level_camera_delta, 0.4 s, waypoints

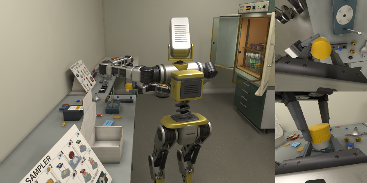R -73 549 1790, -94 0 -35, -35 0 94, 57. L -72 513 1791, 0 100 0, -92 0 40, 60. Base. Camera 687, 0 30 95, 100 1 0

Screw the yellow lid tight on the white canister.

R500500500500500500490 L499500500500592500490 B500500500
